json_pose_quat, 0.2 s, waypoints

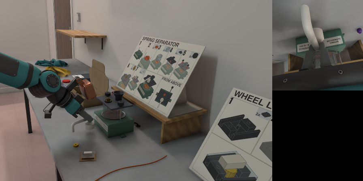R 604 128 70, 69 4 -72, -6 100 0, 11. Camera 371 -646 463, 47 82 -32, 88 -48 5
{"arm": {"position": [0.604, 0.128, 0.070], "rotation": [0.373, -0.027, 0.927, 0.011], "gripper": 0.011}}

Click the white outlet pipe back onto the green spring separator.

{"arm": {"position": [0.607, 0.128, 0.092], "gripper": 0.000}}
